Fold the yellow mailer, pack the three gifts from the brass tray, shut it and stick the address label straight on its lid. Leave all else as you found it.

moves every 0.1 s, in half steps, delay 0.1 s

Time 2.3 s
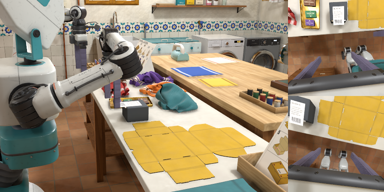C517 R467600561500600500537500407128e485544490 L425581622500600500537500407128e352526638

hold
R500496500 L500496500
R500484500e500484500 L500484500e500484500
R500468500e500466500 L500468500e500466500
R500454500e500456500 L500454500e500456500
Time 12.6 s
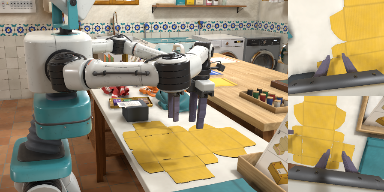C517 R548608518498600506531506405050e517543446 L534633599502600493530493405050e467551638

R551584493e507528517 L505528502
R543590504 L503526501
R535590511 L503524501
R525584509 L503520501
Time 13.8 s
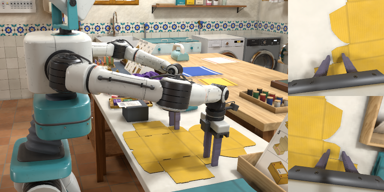C517 R561642518499600506530506405050e519558454 L535642599502600494530493405050e469556636

R492502520 L504502482e505494493
R492500520 L507500478
R496494514 L505494484
R496484509 L502484492
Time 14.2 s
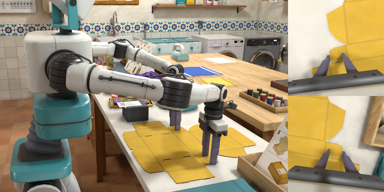C517 R560642520499600506530506405051e520558456 L536642597502600494530494405051e470556634

R495472512 L503472489
R494466514 L504466486
R494462519 L505462479
R492458527 L506460474
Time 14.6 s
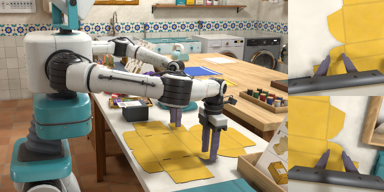C517 R560637521499600505530505405051e520556456 L536637596502600495531494405051e470553634

R489458535 L511458465
R488460541505500502477 L512462459496502497477
R488468538511500503500 L512468462489502497500
R489476535517500507500 L511476465481500494500
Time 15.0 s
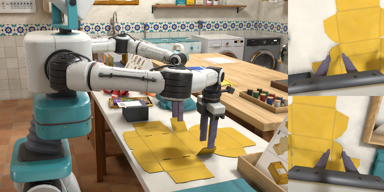C517 R558628527498600507530507405050e521553458 L538628590502600494530493405051e472549632

R488482541524500507500 L512484459476500493500
R485490549527500508500 L515492451473500492500
R483510552530498509500 L516510449470500491500
R485522549531498511500 L515522451468500492500
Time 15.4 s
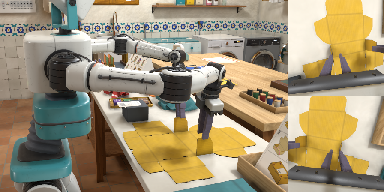C517 R555624536493597523529524408028e520553457 L541624581508597476529475408028e471550633

R488534541531500511500 L512534459468500492500
R490544532529502512500 L510544468470500491500
R493538529524500507500 L510538472477500492500
R492536520515500503500 L507536478486500494500
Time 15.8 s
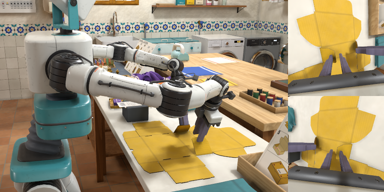C517 R553630544486589544526546415028e519562454 L544630573514589456527454415028e468560636

R494538514 L505538484
R497534511 L504536491
R500520504 L500520496
R500504500497500499500 L500502500
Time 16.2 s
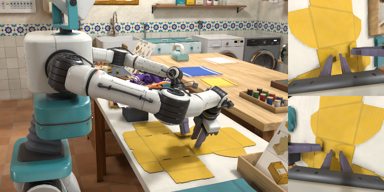C517 R552637547485587548526550417028e518568455 L545637570516586452526450418028e468566635

R502482495491500496500 L498482505509500504500
R505458488481500494500 L495458512520500508500
R507440476473500492500 L493440524527500508500
R507438462468500490522 L486438537532500510522e518430488
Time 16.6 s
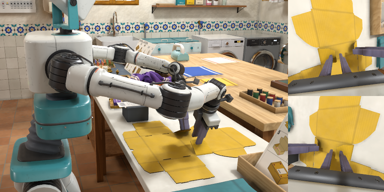C517 R553632545488591539528541413028e519564456 L544631572513591461527459413028e469562634

R504444439465500489500 L471444552535500511500e508428498
R497452418468500490500e499442478 L452452562535500511500
R486472401474500494500 L432474572531500511500
R477492392482500496500 L421496576525500509500
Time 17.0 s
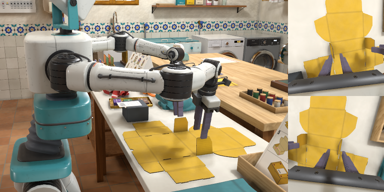C517 R553620531496599516530517406050e520551455 L536620583506599485530484406042e470547634

R471512391487500498500 L415514575520500508500
R470524393490500498500 L413524571514500506500
R471538400 L418538567509500504500
R472548406 L424550561
